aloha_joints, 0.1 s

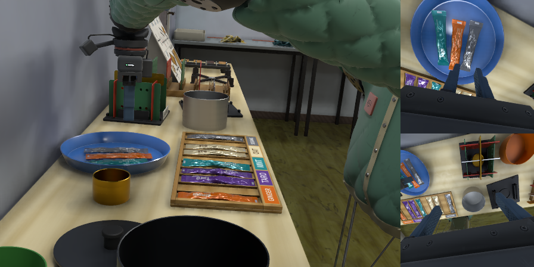R joints 138 57 -111 115 121 -98 55, 614 -293 309, 0 0 -100, 0 -100 0, 110. L joints 112 26 -104 109 -73 81 -94, 674 -32 92, 0 1 -100, 11 -99 -1, 30. Torso joints 449. Camera 579 915 328, -6 -96 -28, -100 4 6
[1.960, 0.453, -1.815, 1.908, -1.270, 1.406, -1.645, 0.27, 2.416, 0.990, -1.940, 1.999, 2.114, -1.712, 0.963, 1.00, 0.449]

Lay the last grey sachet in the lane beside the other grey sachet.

[1.947, 0.437, -1.819, 1.874, -1.274, 1.396, -1.654, 0.27, 2.417, 0.990, -1.940, 2.000, 2.114, -1.711, 0.964, 1.00, 0.449]
